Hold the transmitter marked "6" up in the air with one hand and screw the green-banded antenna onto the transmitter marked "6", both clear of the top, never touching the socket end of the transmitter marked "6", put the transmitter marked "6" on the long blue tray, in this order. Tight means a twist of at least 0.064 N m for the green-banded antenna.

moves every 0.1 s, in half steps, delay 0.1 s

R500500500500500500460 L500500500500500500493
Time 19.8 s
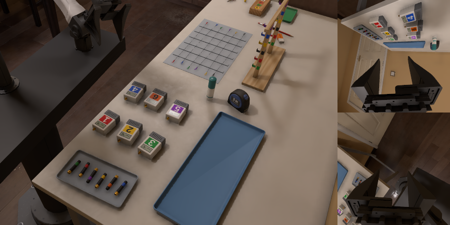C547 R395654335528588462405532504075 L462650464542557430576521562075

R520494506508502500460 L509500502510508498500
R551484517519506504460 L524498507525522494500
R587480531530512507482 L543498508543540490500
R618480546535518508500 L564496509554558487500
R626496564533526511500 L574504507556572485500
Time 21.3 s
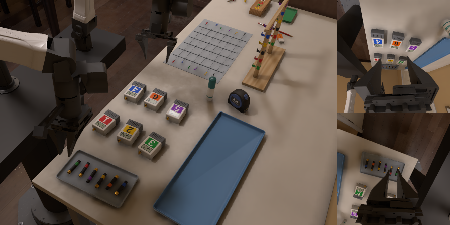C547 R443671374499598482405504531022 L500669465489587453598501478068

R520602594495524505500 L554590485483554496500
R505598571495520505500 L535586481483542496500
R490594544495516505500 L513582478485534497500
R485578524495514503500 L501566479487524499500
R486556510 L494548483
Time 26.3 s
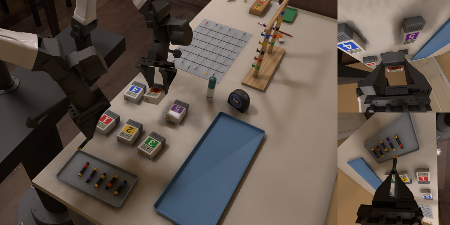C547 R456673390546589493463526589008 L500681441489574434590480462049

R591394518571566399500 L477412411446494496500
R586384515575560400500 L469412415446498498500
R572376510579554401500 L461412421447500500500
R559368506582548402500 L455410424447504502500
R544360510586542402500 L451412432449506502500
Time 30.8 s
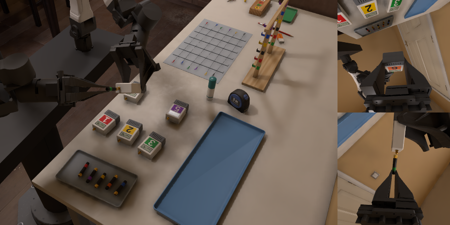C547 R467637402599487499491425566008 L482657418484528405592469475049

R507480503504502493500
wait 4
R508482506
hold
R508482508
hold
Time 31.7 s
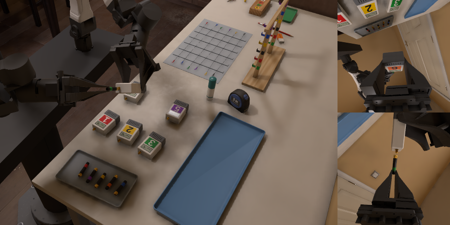C547 R468637402599487499491425566008 L482657418484528405592469475049

R509482510
R509484510
R509486510503500495500
R507488513
R507490513503498497500
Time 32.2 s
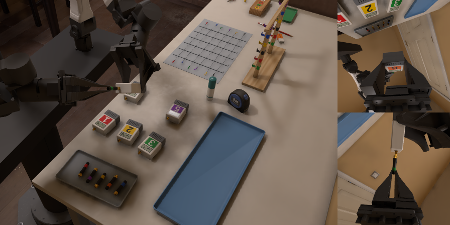C547 R468637403599487499491425566008 L482657418484528405592469476049

R507494513501498498500
R507494511 L488476495490506494500
hold
hold
hold
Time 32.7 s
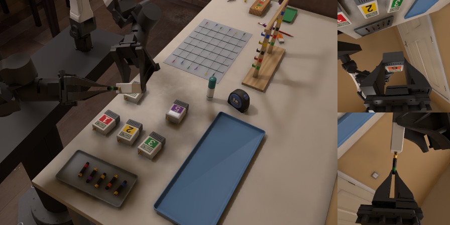C547 R468638403599487499491425566008 L482657418485528405592470476049

hold
R502502516501498506500
R499512521503498514500
R497514523506504525500
R496516526510510535500
R494514526515518546500
R492516529522524557500
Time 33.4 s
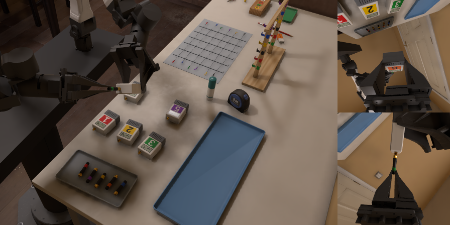C547 R468638404600495493500422563008 L482657419485528405592470476049

R493522530526530566500
R489530533529534571500
R486532534532536575500
R484532535536536574500
R484534537539534571500
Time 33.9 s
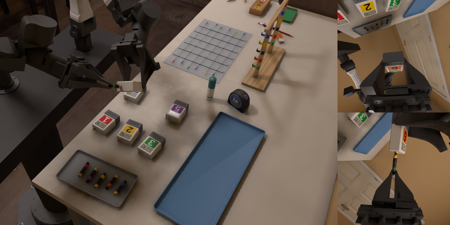C547 R470637405591529471540420546008 L483656419486527405593470478049

R480532536542532566500
R478530536540528556500
R477526534536522547500
R477516518526518531500
R479502497515514519500
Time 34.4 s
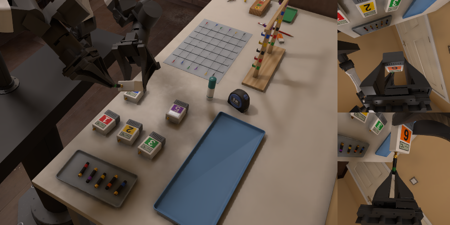C547 R471638405570558458569431521008 L483656419486527405593470478049

R480492484504512509500
R486482475499512502500
R492480475496508501500
hold
hold
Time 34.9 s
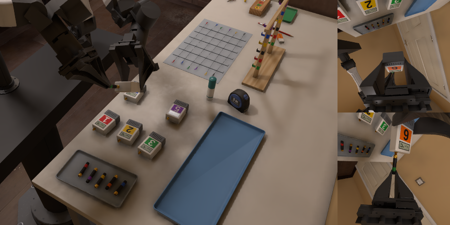C547 R469638403564562455574434514008 L481655418484527405592470476049

R498482484496504499500
hold
hold
R499488494498502500500
R499494502500498502518
R499494504502498501500
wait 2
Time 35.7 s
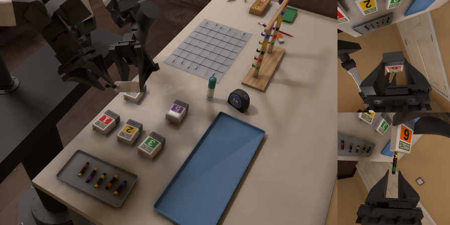C547 R469638403564562455574434514026 L481655418484526405592469476049

R499494504504496501514
R495490503516478498500
R488484501530458495500
R481478496543426490500
R479468499547398483500
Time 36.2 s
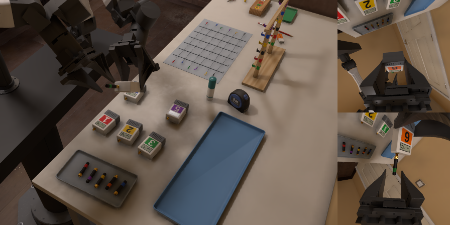C547 R468639402565565461574434515040 L481655418484526405592469476049

R491468514542370476500
R502478533530346470500
R504480544512330462500
R500474545494324456500
R495476540475324448500
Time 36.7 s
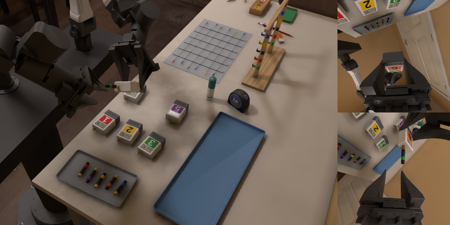C547 R466638395575564515556425536040 L481655418484526405592469476049

R494466534460330437500
R485468530446338429500
R474484527434350423500
R467496518423364418500
R465504508417378411500
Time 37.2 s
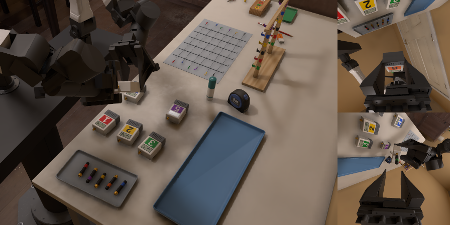C547 R470633398556554563481434573040 L481655418484526405592469476049

R470514505417386403500
R484520500420392396500
R493514496424394387500
R494504493425396382500
R503494493426398380500
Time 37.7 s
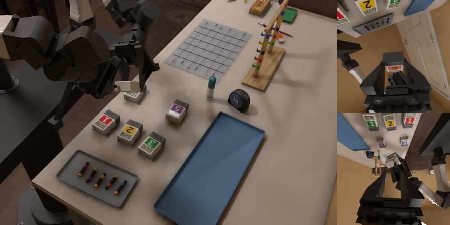C547 R466635400542559569417494555040 L481655418484527405592469476049

R511486495430402379500
R515482494436410386500
R516482496444420396500
R516480498452430409500
R514480499461442421500
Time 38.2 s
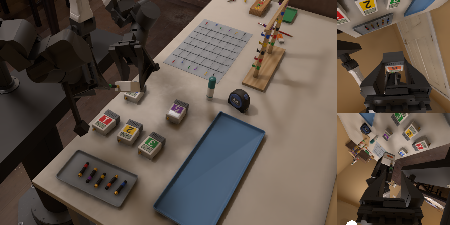C547 R465637399540559570417556500040 L481655418484527405592469476049

R511480502472456441500
hold
hold
hold
hold
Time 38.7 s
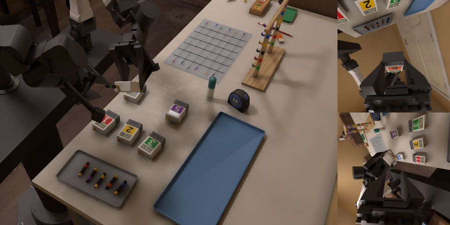C547 R467636399540559570440575471040 L481655418484527405592469476049

R500486500500496490500
hold
hold
R503496512501502494500
R506506525499506496486
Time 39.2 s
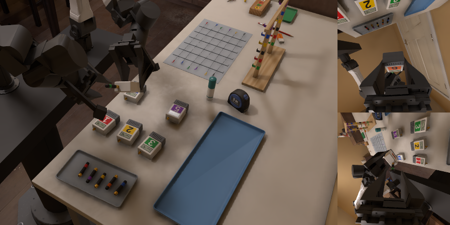C547 R467635399541559570443576469040 L481655418484527405592469476049

R512522534498508499500
R519534537499508502480
R524532531498506500500
R528528522498506500491
R524528513
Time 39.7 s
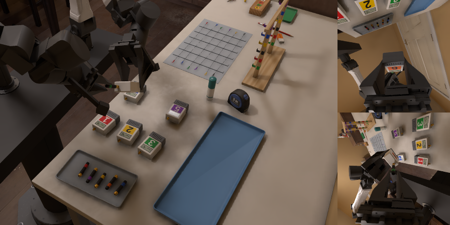C547 R468638405541559569443576469009 L481655418484527405592469476049

R519524510501508506497
R514516509514522523500
R510506508528542547500
R510502506546564573500
R507498504560582595500
